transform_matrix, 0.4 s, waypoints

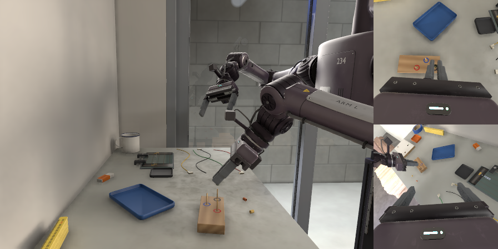R 462 -166 224, 36 66 -66, 73 -64 -24, 110. L 498 128 82, 61 -14 -78, -22 -97 0, 7. Camera 614 761 330, -5 -98 -17, -100 5 1
right matrix: 0.578 0.731 0.362 0.462 0.395 -0.639 0.660 -0.166 0.714 -0.238 -0.659 0.224; gripper: 0.110
left matrix: 0.758 -0.225 0.612 0.498 -0.173 -0.974 -0.143 0.128 0.629 0.002 -0.778 0.082; gripper: 0.007

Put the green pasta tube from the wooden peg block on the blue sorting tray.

right matrix: 0.578 0.731 0.363 0.462 0.396 -0.639 0.659 -0.166 0.714 -0.237 -0.659 0.223
left matrix: 0.743 -0.198 0.639 0.636 -0.149 -0.980 -0.130 0.108 0.652 0.002 -0.758 0.081; gripper: 0.006
